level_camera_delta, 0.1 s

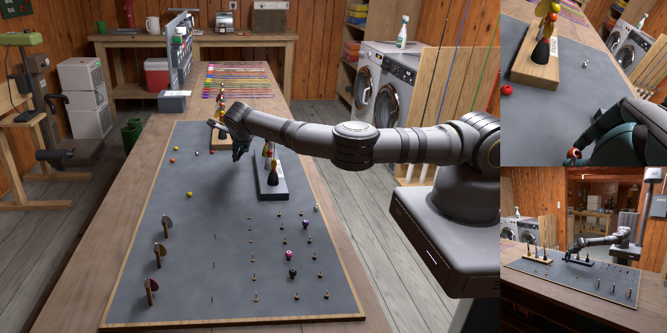R -37 487 992, -27 95 15, 50 0 87, 4, tips 13 27 105, 13 51 105, 5 37 59. Base. Camera 535, 0 46 89, 100 0 0

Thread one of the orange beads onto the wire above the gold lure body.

R505474484500484500496t500503499i500498499m500500500 B500500500
